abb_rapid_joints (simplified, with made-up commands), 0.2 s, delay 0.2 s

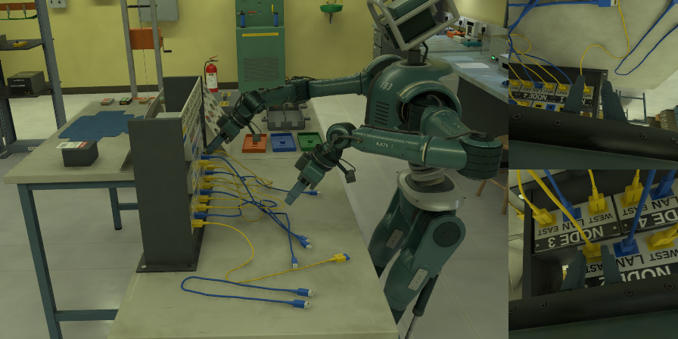R joints 82 14 -80 78 40 -76 66, 655 -34 1058, 70 -1 -71, 1 100 0, 23. L joints 91 96 -89 128 79 -57 20, 420 367 1059, 57 -15 -81, 26 97 0, 25. Torso joints 442. Base. Camera 496 1583 1615, 1 -93 -37, -100 0 -3
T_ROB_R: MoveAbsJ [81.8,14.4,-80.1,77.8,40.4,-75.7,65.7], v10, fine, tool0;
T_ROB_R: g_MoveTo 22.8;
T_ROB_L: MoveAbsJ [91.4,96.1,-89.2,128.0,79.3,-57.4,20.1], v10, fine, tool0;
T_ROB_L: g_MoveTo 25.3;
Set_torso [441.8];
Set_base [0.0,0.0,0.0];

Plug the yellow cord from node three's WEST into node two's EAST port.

T_ROB_R: MoveAbsJ [81.7,12.7,-79.9,72.6,40.3,-73.0,63.4], v150, fine, tool0;
T_ROB_R: g_MoveTo 0.0;
T_ROB_L: MoveAbsJ [91.3,95.7,-89.4,127.5,79.3,-57.3,20.0], v10, fine, tool0;
Set_base [-0.1,0.0,0.0];
